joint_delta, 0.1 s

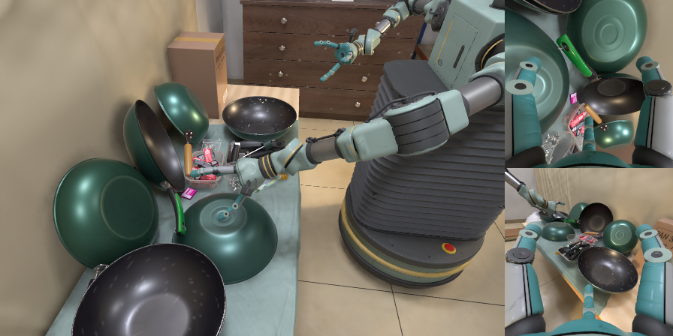R joints 11 89 -48 129 59 27 101, 421 -261 307, 71 71 -7, 64 -68 -35, 142, tips 0 -82 147, 71 41 147, -71 41 147. L joints 88 42 -127 76 13 -40 -36, 744 382 189, 89 12 -45, 39 32 86, 142, tips 0 82 147, 71 -41 147, -71 -41 147. Torso joints 116. Camera 564 949 763, 10 -75 -65, -99 -13 0

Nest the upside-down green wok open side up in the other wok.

L480430482411568479285500
